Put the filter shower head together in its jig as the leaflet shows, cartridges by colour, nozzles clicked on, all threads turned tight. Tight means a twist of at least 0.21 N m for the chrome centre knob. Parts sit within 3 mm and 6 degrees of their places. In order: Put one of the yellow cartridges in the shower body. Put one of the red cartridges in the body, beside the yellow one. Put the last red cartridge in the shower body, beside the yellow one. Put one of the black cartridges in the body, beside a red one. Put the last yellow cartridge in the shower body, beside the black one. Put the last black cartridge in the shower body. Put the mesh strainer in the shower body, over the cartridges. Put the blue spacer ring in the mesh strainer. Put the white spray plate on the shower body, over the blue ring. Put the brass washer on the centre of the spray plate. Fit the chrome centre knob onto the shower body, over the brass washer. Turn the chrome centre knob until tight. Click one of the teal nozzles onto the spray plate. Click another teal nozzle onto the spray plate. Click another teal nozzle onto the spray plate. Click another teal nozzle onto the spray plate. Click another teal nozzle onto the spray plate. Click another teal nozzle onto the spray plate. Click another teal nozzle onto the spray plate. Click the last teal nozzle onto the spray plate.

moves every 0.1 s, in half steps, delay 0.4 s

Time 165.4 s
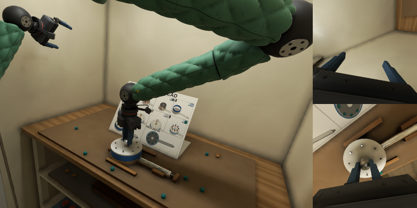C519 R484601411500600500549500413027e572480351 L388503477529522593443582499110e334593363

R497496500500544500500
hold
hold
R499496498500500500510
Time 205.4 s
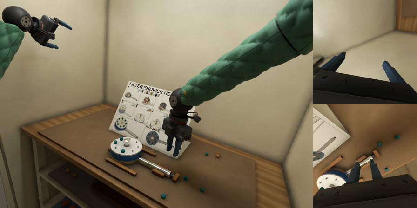C519 R536597389499600500558500419029e573453307 L388503477529522593443582499110e334594363

R502528496
R498512497
R498502497
hold
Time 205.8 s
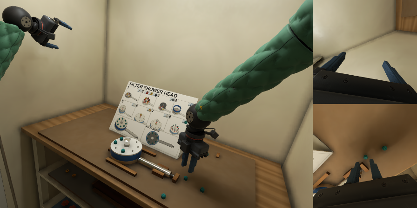C519 R547608384500600500553500415029e574455310 L388504477529522593443582499110e334594363

hold
R498504497
R496514498
R496520498
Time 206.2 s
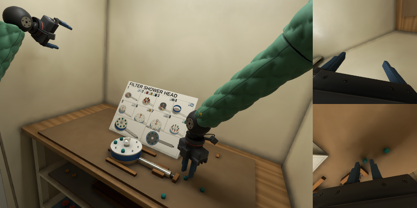C519 R547611384500600500553500415029e574456312 L388503477529522593443582499110e334594363

R498518497
R498514497
R496510498
hold
